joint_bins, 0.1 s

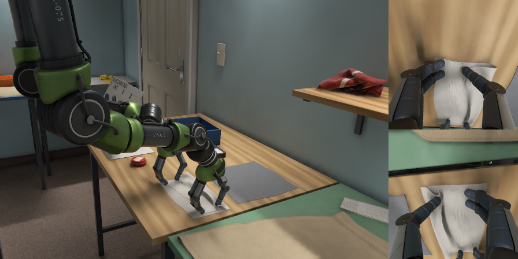R joints -19 0 75 -20 -38 -149, 490 -106 18, 0 1 -100, -100 1 0, 45, tips 0 -32 145, 12 29 146, -12 30 146. L joints -21 -4 79 -21 -38 -147, 462 101 19, 0 0 -100, 100 -2 0, 31, tips 0 25 146, 12 -24 147, -12 -23 147. Torso joints 782. Base. Camera 22 -824 537, 47 82 -32, 87 -49 3

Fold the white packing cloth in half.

128 127 129 128 128 128 87 128 127 129 128 128 128 128 128 129 128 127 129 128 128 129 80 128 128 128 128 129 128 128 128 128 128 128 128 128
